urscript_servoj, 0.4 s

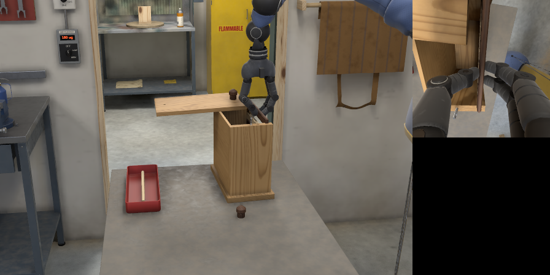R joints 123 40 -121 123 -71 17 -26, 631 -209 274, -3 -2 -100, -97 -25 4, 5, tips 0 -14 176, 15 14 178, -15 14 177. Torso joints 792. Base. Camera 668 1509 797, 8 -94 -34, -100 -8 -1
servoj([2.1430, 0.6914, -2.1116, 2.1513, -1.2394, 0.2990, -0.4461])
rq_move(247)
set_thumb([0.000, -0.014, 0.176])
set_index([0.015, 0.014, 0.178])
set_middle([-0.015, 0.014, 0.177])
set_torso([0.792])
set_base([0.000, 0.000, 0.0000])

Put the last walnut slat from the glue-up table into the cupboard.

servoj([2.1155, 0.7047, -2.1142, 2.1471, -1.2199, 0.2812, -0.4570])
rq_move(255)
set_thumb([0.000, 0.000, 0.171])
set_index([0.015, 0.003, 0.173])
set_middle([-0.015, 0.003, 0.173])
set_base([0.000, 0.000, 0.0004])
